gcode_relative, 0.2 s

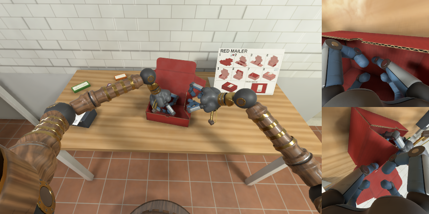R 687 -53 141, 41 69 -59, 30 51 81, 15, tips 0 0 178, 34 0 132, 0 35 132, -34 0 132. L 684 65 18, 0 -39 -92, -68 68 -29, 12, tips 0 -3 177, 34 0 132, 0 -34 132, -35 0 132. Base. Camera 111 13 728, 64 11 -76, 17 -99 0

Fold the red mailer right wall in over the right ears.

T1 G91 G1 X9.1 Y13.2 Z-14.5 A1.2 B-0.3 C-0.8 S15.7
T2 G91 G1 X0.0 Y0.0 Z0.0 A0.0 B0.0 C0.0 S31.4
